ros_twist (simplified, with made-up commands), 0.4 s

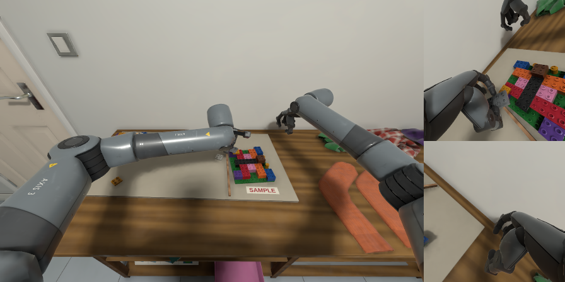R 769 -319 103, 0 0 -100, 99 14 0, 22, tips 17 20 108, 26 73 109, 6 44 75, -13 40 66. L 628 -47 92, -1 0 -100, -95 30 1, 14, tips 17 -25 108, 26 -66 109, 6 -45 65, -13 -42 58. Base. Head 3 38. Camera 137 4 506, 79 4 -61, 5 -100 0

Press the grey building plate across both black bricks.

right_twist: {linear: {x: 0.000, y: 0.000, z: -0.002}, angular: {x: 0.00, y: 0.00, z: 0.00}}
right_gripper: {position: 0.022}
right_thumb: {thumb_x: 0.000, thumb_y: 0.000, thumb_z: 0.000}
right_index: {index_x: 0.000, index_y: 0.000, index_z: 0.000}
right_middle: {middle_x: 0.000, middle_y: 0.000, middle_z: 0.000}
right_ring: {ring_x: 0.000, ring_y: 0.000, ring_z: 0.000}
left_twist: {linear: {x: -0.028, y: -0.103, z: 0.002}, angular: {x: 0.00, y: -0.02, z: 0.73}}
left_gripper: {position: 0.000}
left_thumb: {thumb_x: 0.000, thumb_y: 0.000, thumb_z: 0.000}
left_index: {index_x: 0.000, index_y: 0.000, index_z: 0.000}
left_middle: {middle_x: 0.000, middle_y: 0.000, middle_z: 0.000}
left_ring: {ring_x: 0.000, ring_y: 0.000, ring_z: 0.000}
cmd_vel: {linear: {x: 0.000, y: 0.000}, angular: {z: 0.000}}
head: {pan: 0.00, tilt: 0.00}
